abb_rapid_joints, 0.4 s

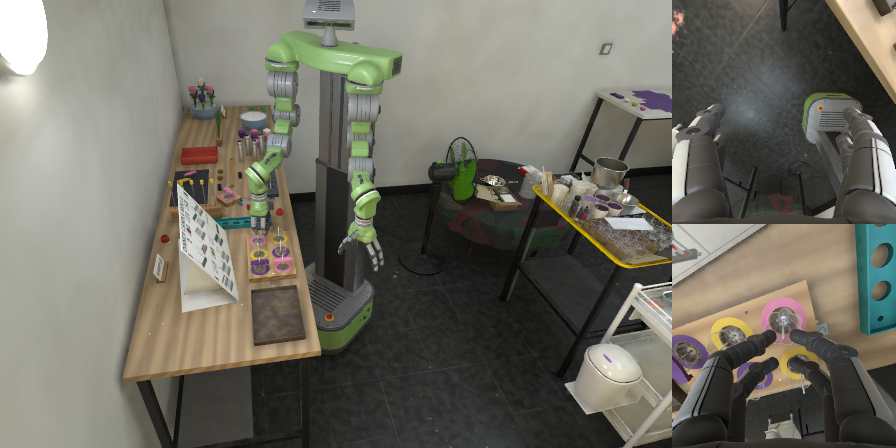R joints -27 -20 70 52 46 -128 -137, 438 -13 81, 0 0 -100, -87 -50 0, 14, tips 18 -15 147, 18 14 147, -18 14 147, -18 -15 147. L joints 36 -24 80 55 55 -142 109, 397 429 143, 0 0 -100, 0 -100 0, 126, tips 18 74 147, 18 -74 147, -18 -74 147, -18 74 147. Torso joints 807. Base. Camera 1407 1015 1122, -67 -46 -58, -59 81 4
T_ROB_R: MoveAbsJ [-27.2,-19.8,69.9,52.0,45.6,-127.6,-137.2], vmax, fine, tool0;
T_ROB_R: g_MoveTo 13.8;
T_ROB_R: Set_thumb [18.4,-15.5,146.8];
T_ROB_R: Set_index [18.4,14.4,147.0];
T_ROB_R: Set_middle [-18.4,14.2,146.8];
T_ROB_R: Set_ring [-18.4,-14.7,146.8];
T_ROB_L: MoveAbsJ [36.2,-24.1,79.6,54.5,55.2,-141.7,109.1], vmax, fine, tool0;
T_ROB_L: g_MoveTo 126.1;
T_ROB_L: Set_thumb [18.4,74.0,146.6];
T_ROB_L: Set_index [18.4,-74.1,146.5];
T_ROB_L: Set_middle [-18.4,-74.1,146.5];
T_ROB_L: Set_ring [-18.4,74.1,146.5];
Set_torso [807.2];
Set_base [0.0,0.0,0.0];

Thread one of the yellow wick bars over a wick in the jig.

T_ROB_R: MoveAbsJ [-27.2,-20.2,71.7,51.7,46.8,-129.5,-136.0], vmax, fine, tool0;
T_ROB_R: g_MoveTo 24.0;
T_ROB_R: Set_thumb [18.4,-20.7,146.8];
T_ROB_R: Set_index [18.4,20.7,147.1];
T_ROB_R: Set_middle [-18.4,20.7,146.9];
T_ROB_R: Set_ring [-18.4,-20.6,146.8];
Set_base [0.1,0.2,0.0];
